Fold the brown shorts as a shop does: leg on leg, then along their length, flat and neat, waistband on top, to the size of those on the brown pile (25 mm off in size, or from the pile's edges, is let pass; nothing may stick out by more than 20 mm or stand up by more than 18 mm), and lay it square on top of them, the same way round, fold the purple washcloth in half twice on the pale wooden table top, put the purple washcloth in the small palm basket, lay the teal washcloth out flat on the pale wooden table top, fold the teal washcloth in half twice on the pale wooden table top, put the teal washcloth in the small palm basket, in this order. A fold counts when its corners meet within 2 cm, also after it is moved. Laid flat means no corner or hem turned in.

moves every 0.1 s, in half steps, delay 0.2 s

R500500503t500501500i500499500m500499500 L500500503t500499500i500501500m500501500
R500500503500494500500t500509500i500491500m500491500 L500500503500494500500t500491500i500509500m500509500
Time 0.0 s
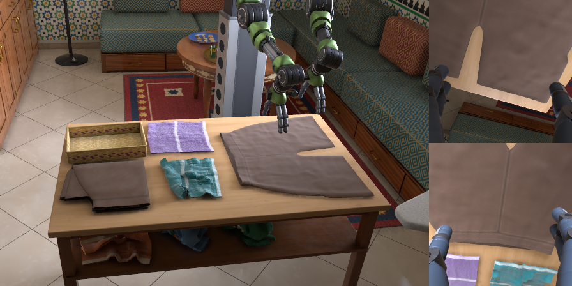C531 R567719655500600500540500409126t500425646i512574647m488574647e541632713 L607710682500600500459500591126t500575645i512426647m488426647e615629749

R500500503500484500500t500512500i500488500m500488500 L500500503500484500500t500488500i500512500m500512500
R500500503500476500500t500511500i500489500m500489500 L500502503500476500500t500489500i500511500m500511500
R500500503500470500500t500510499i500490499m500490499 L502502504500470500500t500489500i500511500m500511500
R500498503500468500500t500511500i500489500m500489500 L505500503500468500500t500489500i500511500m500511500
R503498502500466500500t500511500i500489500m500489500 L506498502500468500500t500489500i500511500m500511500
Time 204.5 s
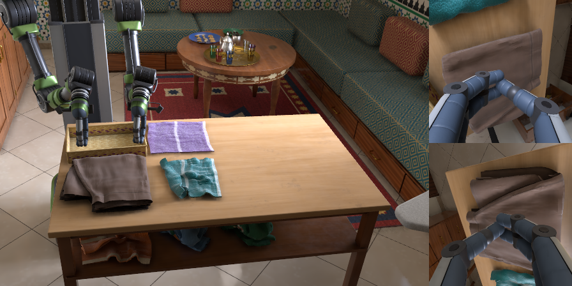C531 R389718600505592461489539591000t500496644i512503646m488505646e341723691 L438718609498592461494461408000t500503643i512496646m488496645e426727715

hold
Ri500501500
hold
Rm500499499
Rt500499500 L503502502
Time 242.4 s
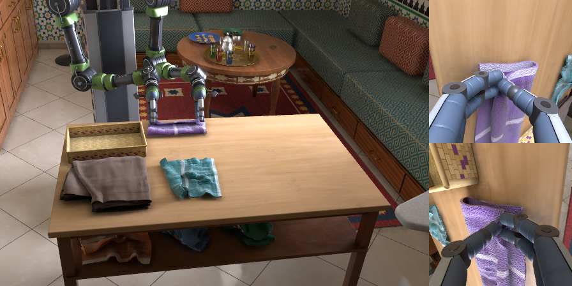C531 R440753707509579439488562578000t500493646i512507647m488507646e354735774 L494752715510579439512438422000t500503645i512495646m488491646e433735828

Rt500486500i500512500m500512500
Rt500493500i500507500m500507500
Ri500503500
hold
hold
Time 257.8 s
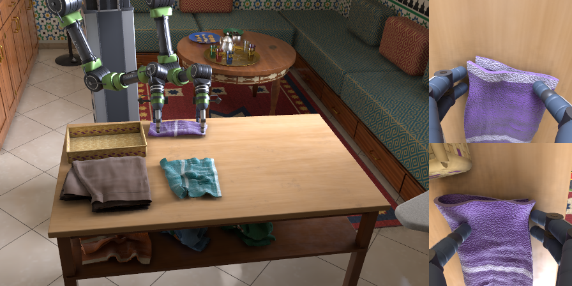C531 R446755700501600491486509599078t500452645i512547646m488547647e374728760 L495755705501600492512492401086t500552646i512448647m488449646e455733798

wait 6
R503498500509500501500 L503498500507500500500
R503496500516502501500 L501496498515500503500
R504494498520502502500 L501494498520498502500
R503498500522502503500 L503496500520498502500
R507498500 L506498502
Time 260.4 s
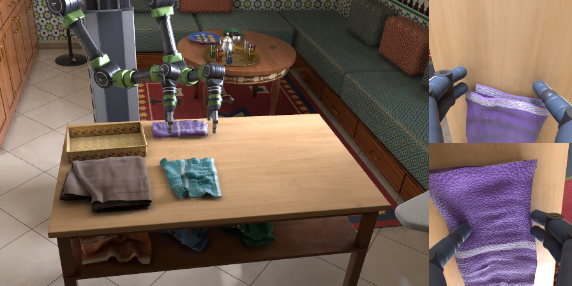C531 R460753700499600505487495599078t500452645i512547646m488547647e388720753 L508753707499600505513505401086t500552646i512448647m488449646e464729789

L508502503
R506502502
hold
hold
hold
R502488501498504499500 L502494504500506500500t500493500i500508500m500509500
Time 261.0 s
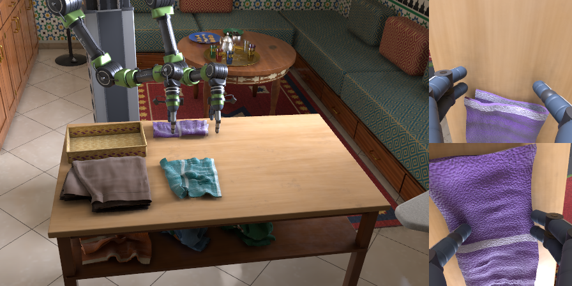C531 R463753700499600505487495599078t500452645i512547646m488547647e390719753 L511753707499600505513505401086t500552646i512448647m488449646e465729789

R500474503497506498500 L502486504500510500500t500489500i500511500m500512500
R498460506494510498500 L499476504498516499500t500489500i500511500m500512500
R493454507494512498500 L497470505497520500500t500489500i500512500m500512500
R487448505491516499500 L492466504497524500500t500499500i500501500m500502500
R479444505491518499500 L489462505499526502500t500495499i500504500m500504500
R471444504490520498500 L484462501499530502500t500495500i500505500m500504500
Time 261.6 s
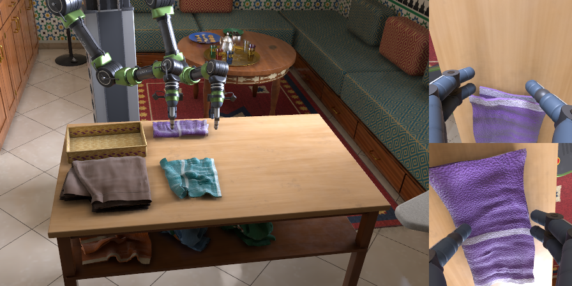C531 R462747701501600502493498600078t500452645i512547646m488547647e390719754 L510749707500600504504504400063t500541646i512460647m488461646e466728788

R462444502490520498500 L478460499497532500500t500496500i500504500m500503500
R450446502490520498500 L471462497497534500500t500497500m500503500
R441450500490520498500 L465462495497534500500t500497500i500502500m500502500
R431456498490522498500 L460466494499534502500t500494499i500505499m500505499
R423462498490522498500 L456468493499532502500t500499500i500502500m500501500
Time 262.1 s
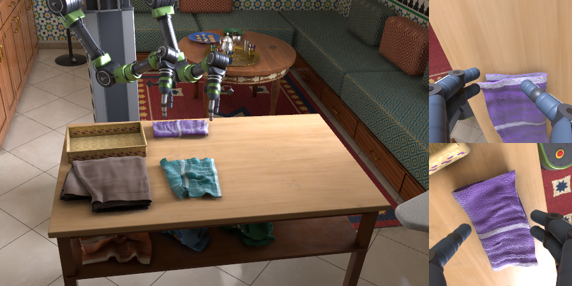C531 R454734701503600494508506600078t500452645i512547646m488547647e389720755 L506740707500600502481502402053t500535646i512465647m488466647e467727786

R417468496490520498500 L452472491499530502500t500501500
R416474495490518498500 L452476488497530500500
R419480494491516499500 L452480488497526500500
R423486495493516500500 L456484489499524502500m500499500
R433490495493514500500 L462488491499520502500
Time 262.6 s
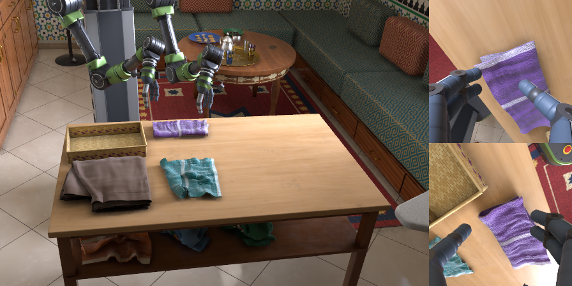C531 R436725699505599485524514596078t500452645i512547646m488547647e381725757 L495733705501600501457501410049t500533645i512467647m488468646e467726782

R445494495493512500500 L469492493499516502500
R467498499 L481498496499510502500
hold
hold
L503502502
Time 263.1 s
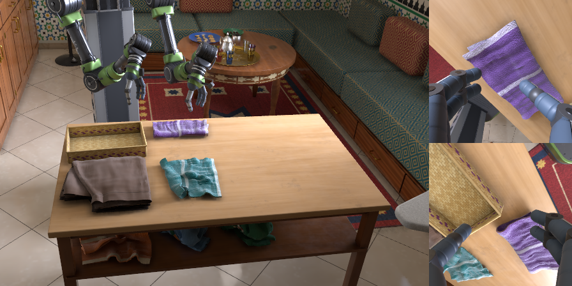C531 R422722698504598479533518593078t500452645i512547646m488547647e373728759 L487730703500600500445500417049t500534645i512467647m488467647e465725780

hold
R502500501
hold
L508504503500498500500t500508500i500492500m500492500
L518508503500496500500
L529514503500492500500t500507500
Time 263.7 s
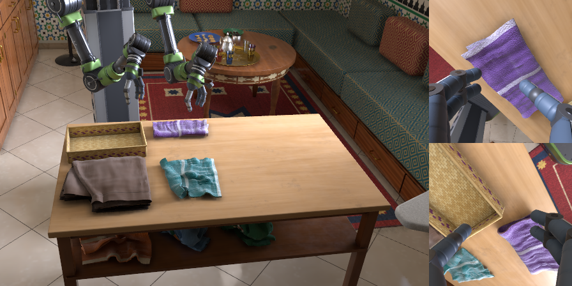C531 R421722698504598479533519592078t500452645i512547646m488547647e373728759 L487730702500600500444500417049t500534645i512467647m488467647e465725780

L538520502499488502500
L544526504497486500500
L545530505497484500500i500499500m500499500
L543534505497484500500
L541538504497482500500
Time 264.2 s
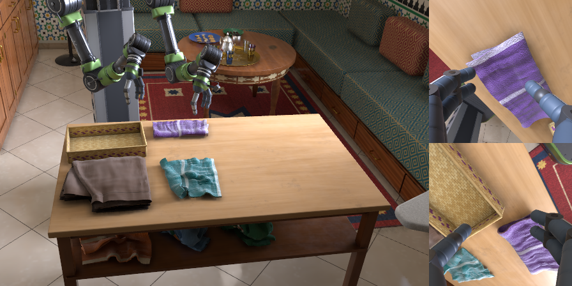C531 R421722698504598479533519592078t500452645i512547646m488547647e373728759 L494733703499600499451499413065t500542645i512460647m488460646e467725781

L535540502497482500500
L529542503497482500500
L522542503497484500500
L515540503499484502500
L510536502500486500500
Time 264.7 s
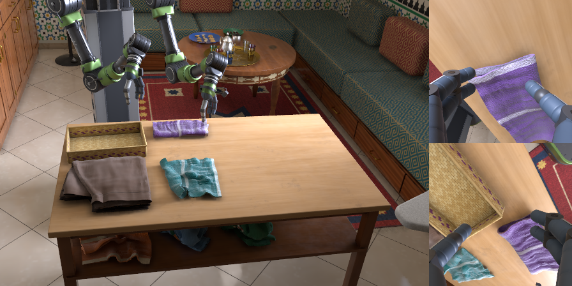C531 R421722698504598479533518592078t500452645i512547646m488547647e373728759 L501742703499600497463497407065t500542645i512459647m488459646e467727785

L506530502498488499500
L503524502
hold
hold
hold
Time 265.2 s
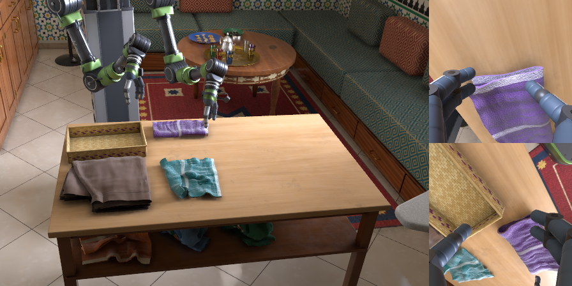C531 R421722698504598479533519592078t500452645i512547646m488547647e373728759 L503748703499600496472496404065t500542645i512459647m488459646e465728788

L502508501
L502514501
L500520500
L501524498
L501526498
L500526500
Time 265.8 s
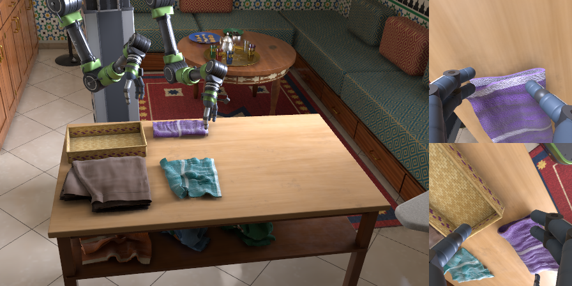C531 R421722698504598479533519592078t500452645i512547646m488547647e373728759 L503750703499600496472496404065t500542645i512459647m488459646e465729789

L502522501500498500500
L502518501
L502512501
hold
hold
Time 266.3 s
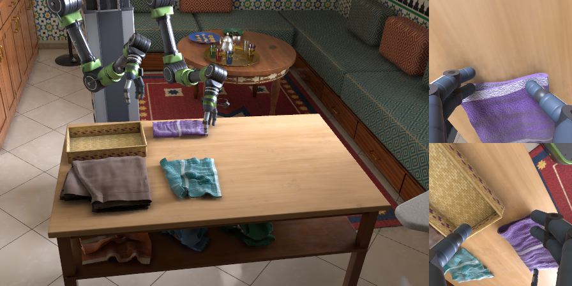C531 R421722698504598479533519592078t500452645i512547646m488547647e373728759 L503755703499600496472496404065t500542645i512459647m488459646e464729790

L502504501500496500500t500505500i500496500m500496500
L500504503500492500500t500511500i500491500m500490500
L499504504502490501500t500512500m500488500
L499504504502490501500t500511500m500488500
L499504504500490500500t500508500m500490500
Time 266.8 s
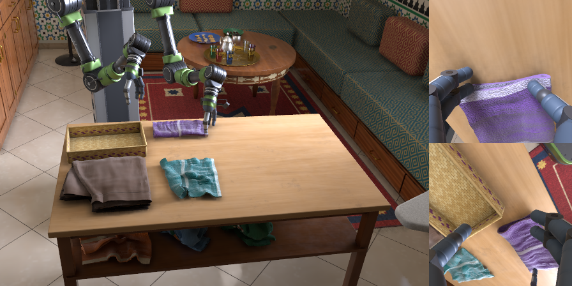C531 R421722698504598479533519592078t500452645i512547646m488547647e373728759 L503755703500600496475496403074t500547646i512454647m488456646e463730790

L501504506500488500500
L501504506500488500500m500497500
L501504506500488500500t500495500i500503500m500505500
Lt500491500i500505500m500509500
L500504503
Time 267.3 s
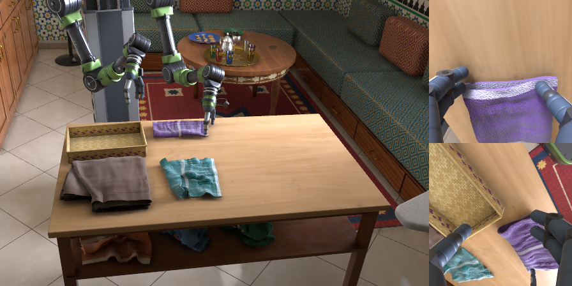C531 R421722698504598479533519592078t500452645i512547646m488547647e373728759 L502755703500600496484496401090t500556646i512451647m488446647e462730791

Lt500492500i500505500m500506500
Li500504500m500505500
hold
Lt500497500i500503500m500503500
Lm500502500
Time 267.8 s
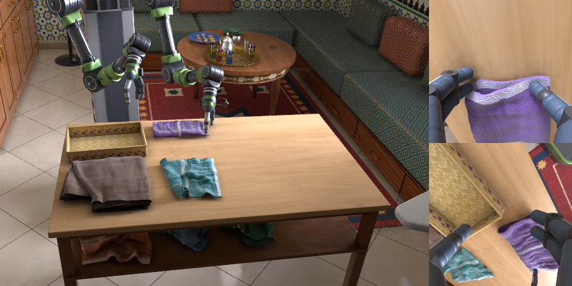C531 R421722698504598479533519592078t500452645i512547646m488547647e373728759 L502755704500600496486496401073t500546646i512457647m488456647e462730792

hold
L503504502502500501500
Lm500501500
L503504500t500500501i500499500m500499500
L502504497500498500500t500505500i500493500m500494500
L503504495500496500500t500509500i500488500m500489500
L502504494500494500500t500510500i500488500m500489500
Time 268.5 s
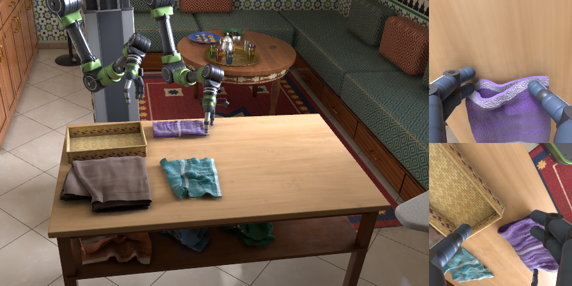C531 R421722698504598479533519592078t500452645i512547646m488547647e373728759 L502755704499600496486496401069t500545646i512459647m488458647e462730791

L502504494502494501500t500509500
L502504494t500506500
L502504494501496498500t500505500
L502504494501494498500t500503499
Lt500503499
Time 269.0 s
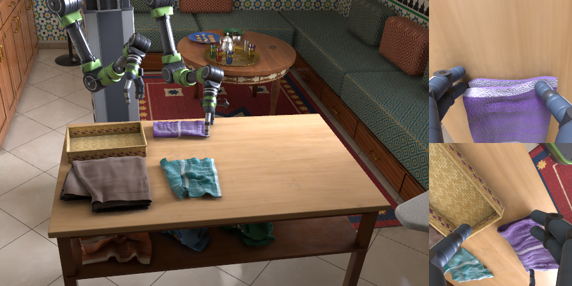C531 R421722698504598479533519592078t500452645i512547646m488547647e373728759 L502755702499600496489496401091t500555646i512447647m488447647e462730790

Lt500497500i500502500m500503500
Lt500491501i500506500m500506500
Lt500489501i500507500m500508500
hold
Li500504500m500504500
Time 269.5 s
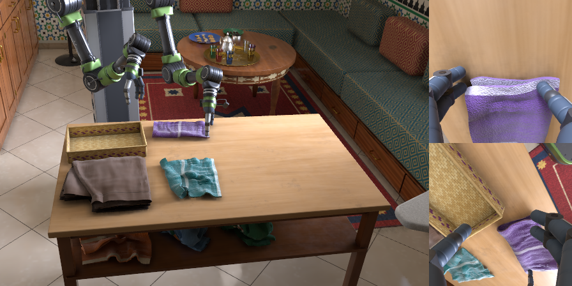C531 R421722698504598479533519592078t500452645i512547646m488547647e373728759 L502755701500600497492497400091t500556645i512448647m488448647e462730790

Li500503500m500503500
hold
Lt500498500
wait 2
L502498504500502500500
L501490506500506500500t500499500i500499500m500499500
L499480509500510500500t500500499i500497500m500497500
L498470510498512499500t500501500
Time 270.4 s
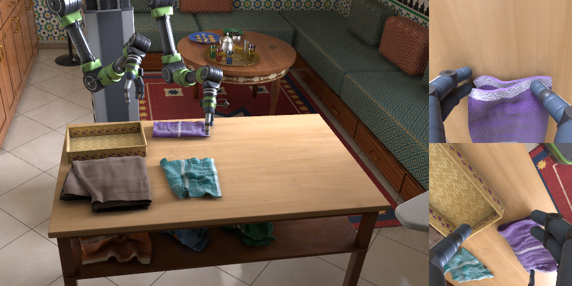C531 R421722698504598479533519592078t500452645i512547646m488547647e373728759 L502755701500600496492496400076t500549646i512455647m488455647e462730790

L496464512498514499500
L495462514498516499500
L494462513498516499500m500499500
L491464513498516499500
L489466512498516499500
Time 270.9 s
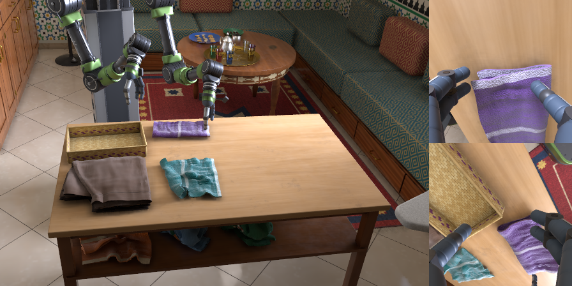C531 R421722698504598479533519592078t500452645i512547646m488547647e373728759 L502749703501600495484496401079t500549646i512452647m488453647e463730790

L488468511498516499500
L489474509498514499500
L490478508498512499500
L494486505
L497494505500504500500
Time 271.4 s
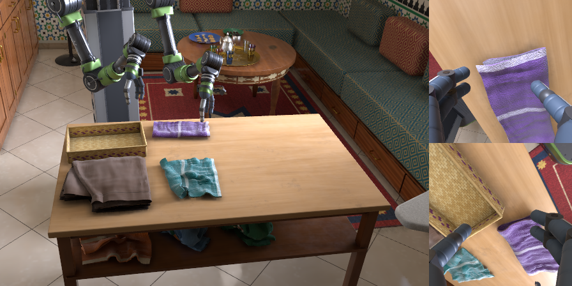C531 R421722698504598479533519592078t500452645i512547646m488547647e373728759 L499740705501600494471494405080t500549646i512452647m488452647e463729789

hold
hold
L502502501
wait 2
R502504501 L502504501
Re477500498 Le489494495
hold
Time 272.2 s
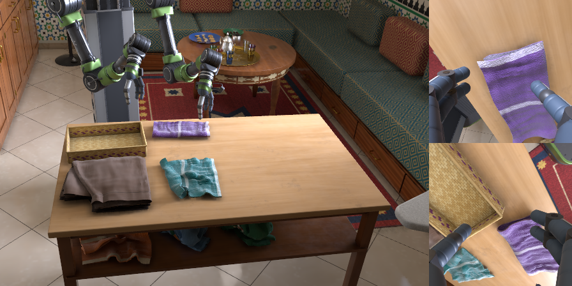C531 R421722698504598479533519592078t500452645i512547646m488547647e373728759 L497738706502600493467494406080t500549646i512452647m488452647e464729789

Re472494502 Le487486498
Re471492504 Le486484500
Re468486504 Le484478501
Re467486506 Le485478504
Re465482507 Le485476504
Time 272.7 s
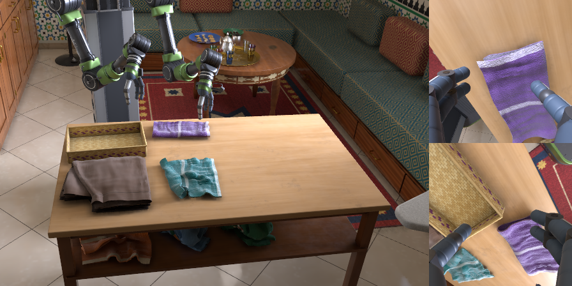C531 R421722698504598479533518592078t500452645i512547646m488547647e372727760 L497738706501600493467494406080t500549646i512452647m488452647e463727790

Re465480507 Le484472506
Re463478508 Le484470506
Re461474510 Le483466507
Re460472511 Le483464507
Re459468513 L503504502e481462509
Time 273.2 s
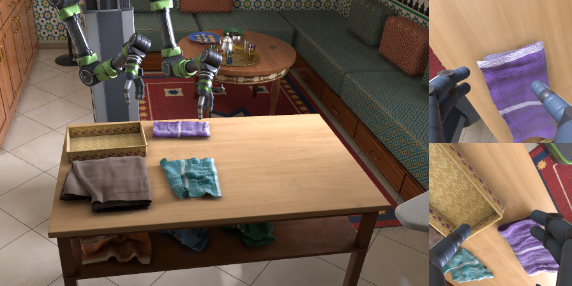C531 R421722698504598479533519592078t500452645i512547646m488547647e368721762 L497738706501600493467494406080t500549646i512452647m488452647e461721792

Re459466513 Le481460509
Re459464513 Le481458509
Re459462513 Le483456507
Re459462513 Le484456509
R503504502e461460514 Le484456509
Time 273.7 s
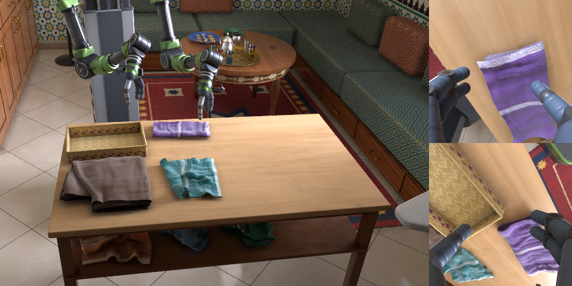C531 R421722698504598479533519592078t500452645i512547646m488547647e364713764 L498739706501600493467494406080t500549646i512452647m488452647e459713795

Re461460514 Le485454507
Re462458512 Le485454507
Re464458514 L502502501e487454505
Re465458512 Le487454505
Re465458512 Le487454505
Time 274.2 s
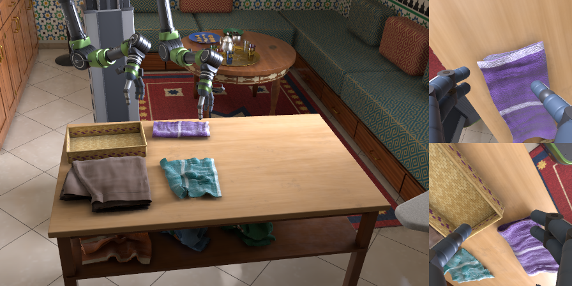C531 R421723698504598479533519592078t500452645i512547646m488547647e359703766 L497739706501600493467494406080t500549646i512452647m488452647e458702797

Re468458511 Le488454504
Re468458511 Le488454504
Re468458511 Le489454502
Re469456510 Le489454502
Re470456511 Le489452502
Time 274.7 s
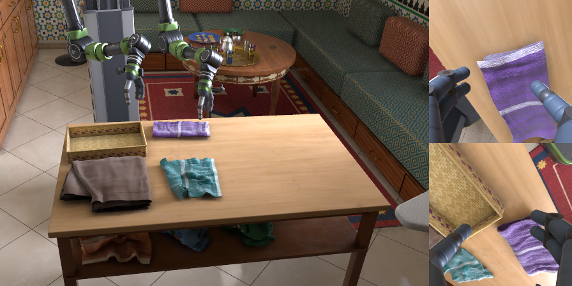C531 R421723698504598479533518592078t500452645i512547646m488547647e357693768 L497739706501600493467494406080t500549646i512452647m488452647e457691798

R502500501e470456511 Le490452500
Re471456509 Le490452500
Re473456510 Le491452499
Re474456509 Le491452499
Re474456509 Le492452497
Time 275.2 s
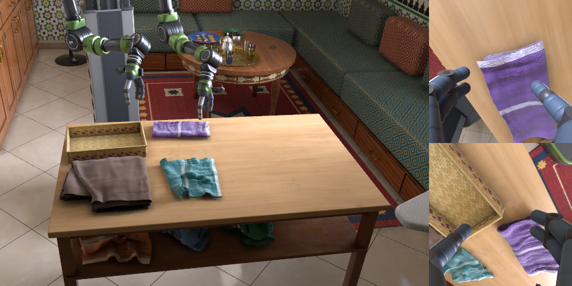C531 R421722698504598479533519592078t500452645i512547646m488547647e355682769 L497739706501600493467494406080t500549646i512452647m488452647e457680798

Re475456507 Le492452497
Re477456508 Le493452495
Re477460508 L503502502e493456495
Re478466507 Le492464497
Re478472507 Le492470497
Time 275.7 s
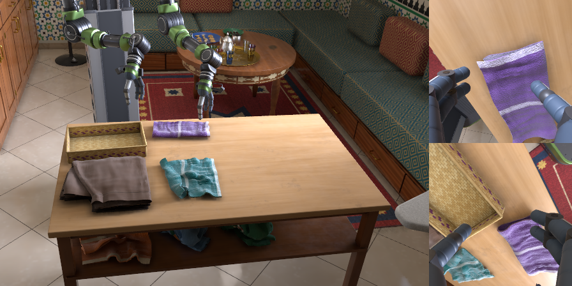C531 R421722698504598479533519592078t500452645i512547646m488547647e354671769 L497739706501600493467494406080t500549646i512452647m488452647e458669797

Re478478507 Le491474499
R503500502e478480507 L502500501e491478499
Re478484507 Le490482500
hold
Re478492507 Le490490500
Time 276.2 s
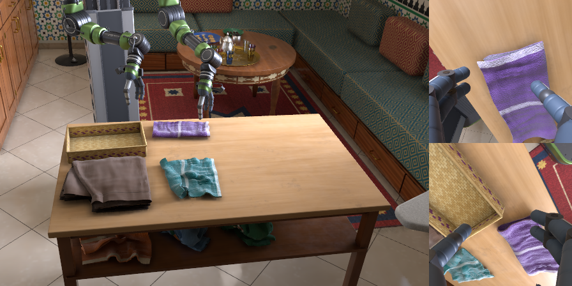C531 R421722698504598479533519592078t500452645i512547646m488547647e355664769 L497738706501600493467494406080t500549646i512452647m488452647e459661796

hold
hold
R500502503
hold
hold
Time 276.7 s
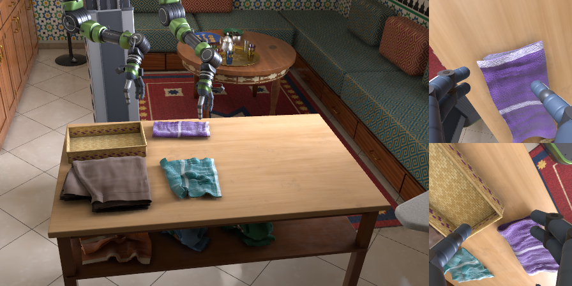C531 R421722698504598479533519592078t500452645i512547646m488547647e355661769 L497738706502600493467494406080t500549646i512452647m488452647e459659795

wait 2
R500502503 L502504504 B501501500
L501504506 B501502499
R499502504 L498504506 B502502499
R498502506 L497504508 B502503498
R494502508500498500500 L495502511 B503504498
R493502507 L495502511499498502500 B504505497
